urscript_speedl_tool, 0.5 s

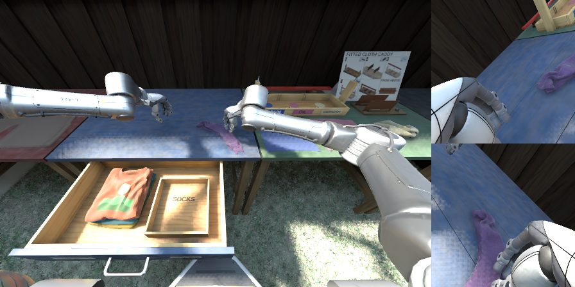R 69 438 534, -1 100 2, -42 -2 91, 10, tips 16 37 134, 25 64 135, 6 64 136, -11 64 131. L -238 393 562, 4 99 10, -36 11 -93, 35, tips 14 -25 135, 25 -76 136, 6 -76 135, -12 -77 132. Base. Head 0 45. Camera 1301, 0 71 70, 100 0 0

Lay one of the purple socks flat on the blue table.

speedl(in_tool([-0.001, 0.000, 0.000, 0.00, 0.00, 0.00]), a=5) # right
rq_move(231) # right
set_thumb([0.000, 0.000, 0.000]) # right
set_index([0.000, 0.000, 0.000]) # right
set_middle([0.000, 0.000, 0.000]) # right
set_ring([0.000, 0.000, 0.000]) # right
speedl(in_tool([0.053, 0.046, -0.005, 0.00, 0.00, 0.00]), a=5) # left
rq_move(168) # left
set_thumb([0.000, 0.000, 0.000]) # left
set_index([0.000, 0.000, 0.000]) # left
set_middle([0.000, 0.000, 0.000]) # left
set_ring([0.000, 0.000, 0.000]) # left
set_base([0.061, 0.035, -0.005])
set_head([0.00, 0.00])
